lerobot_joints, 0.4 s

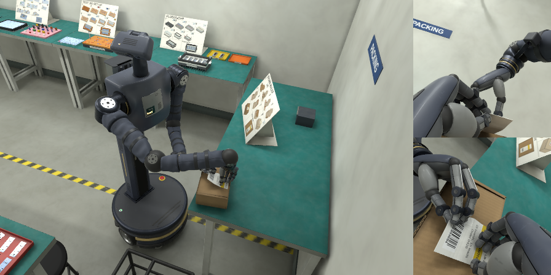R joints 70 5 -59 54 79 -95 -65, 581 -7 907, 2 -26 -96, -34 91 -25, 18, tips 15 31 124, 21 63 125, 4 63 125, -13 65 122, -27 66 109. L joints -6 -2 -37 98 57 41 -24, 508 -11 921, 91 -41 -9, -35 -61 -71, 0, tips 16 -43 123, 20 -52 125, 4 -54 124, -12 -51 121, -28 -52 109. Torso joints 680. Base. Camera 1073 -799 1956, -46 61 -65, 77 63 5
{"right_j1.pos": 70.1, "right_j2.pos": 4.6, "right_j3.pos": -59.1, "right_j4.pos": 54.3, "right_j5.pos": 78.7, "right_j6.pos": -94.8, "right_j7.pos": -64.7, "right_grip.pos": 18, "right_thumb_x.pos": 15.0, "right_thumb_y.pos": 30.5, "right_thumb_z.pos": 124.2, "right_index_x.pos": 20.9, "right_index_y.pos": 63.1, "right_index_z.pos": 125.3, "right_middle_x.pos": 4.0, "right_middle_y.pos": 63.2, "right_middle_z.pos": 125.5, "right_ring_x.pos": -12.5, "right_ring_y.pos": 64.6, "right_ring_z.pos": 121.8, "right_little_x.pos": -27.3, "right_little_y.pos": 66.1, "right_little_z.pos": 109.1, "left_j1.pos": -6.4, "left_j2.pos": -2.0, "left_j3.pos": -37.1, "left_j4.pos": 98.1, "left_j5.pos": 57.3, "left_j6.pos": 41.2, "left_j7.pos": -23.6, "left_grip.pos": 0, "left_thumb_x.pos": 15.7, "left_thumb_y.pos": -42.9, "left_thumb_z.pos": 122.8, "left_index_x.pos": 20.4, "left_index_y.pos": -52.1, "left_index_z.pos": 124.6, "left_middle_x.pos": 4.0, "left_middle_y.pos": -54.1, "left_middle_z.pos": 123.8, "left_ring_x.pos": -11.9, "left_ring_y.pos": -50.9, "left_ring_z.pos": 120.9, "left_little_x.pos": -27.7, "left_little_y.pos": -52.1, "left_little_z.pos": 108.9, "t1.pos": 679.9, "forward.pos": 0.0, "left.pos": 0.0, "turn_left.pos": 0.0}

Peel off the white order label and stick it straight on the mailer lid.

{"right_j1.pos": 68.9, "right_j2.pos": 4.3, "right_j3.pos": -59.5, "right_j4.pos": 54.1, "right_j5.pos": 78.1, "right_j6.pos": -93.6, "right_j7.pos": -65.0, "right_grip.pos": 19, "right_thumb_x.pos": 14.8, "right_thumb_y.pos": 30.3, "right_thumb_z.pos": 124.2, "right_index_x.pos": 20.9, "right_index_y.pos": 63.1, "right_index_z.pos": 125.3, "right_middle_x.pos": 4.0, "right_middle_y.pos": 63.2, "right_middle_z.pos": 125.5, "right_ring_x.pos": -12.5, "right_ring_y.pos": 64.6, "right_ring_z.pos": 121.9, "right_little_x.pos": -27.2, "right_little_y.pos": 66.1, "right_little_z.pos": 109.1, "left_j1.pos": -5.6, "left_j2.pos": -1.2, "left_j3.pos": -37.7, "left_j4.pos": 97.7, "left_j5.pos": 57.9, "left_j6.pos": 42.0, "left_j7.pos": -23.7, "left_grip.pos": 0, "left_thumb_x.pos": 19.3, "left_thumb_y.pos": -54.9, "left_thumb_z.pos": 117.9, "left_index_x.pos": 19.7, "left_index_y.pos": -38.7, "left_index_z.pos": 118.4, "left_middle_x.pos": 4.1, "left_middle_y.pos": -52.1, "left_middle_z.pos": 122.8, "left_ring_x.pos": -12.6, "left_ring_y.pos": -50.9, "left_ring_z.pos": 121.0, "left_little_x.pos": -27.6, "left_little_y.pos": -52.1, "left_little_z.pos": 108.9, "t1.pos": 679.4, "forward.pos": 0.0, "left.pos": 0.0, "turn_left.pos": 0.0}
